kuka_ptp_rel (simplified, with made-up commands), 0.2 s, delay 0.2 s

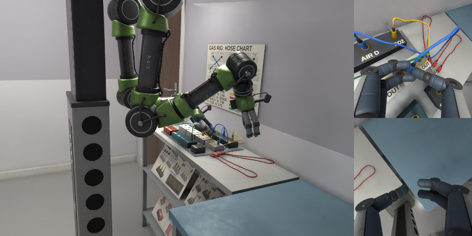R joints 27 -14 141 29 -110 100, 357 -341 1063, 12 -31 -94, -48 -85 22, 16, tips 0 -17 130, 12 16 131, -12 16 130. L joints 10 -2 92 64 -104 35, 491 105 926, 43 -56 -71, -65 -74 19, 0, tips 0 6 128, 12 -13 133, -12 -1 128. Torso joints 744. Base. Camera -235 -1015 1334, 41 88 -24, 91 -42 3

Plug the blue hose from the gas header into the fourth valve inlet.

R: GRIP(15.7)
L: PTP_REL {A1 -0.58, A2 0.47, A3 -1.18, A4 -0.06, A5 0.83, A6 -0.40}
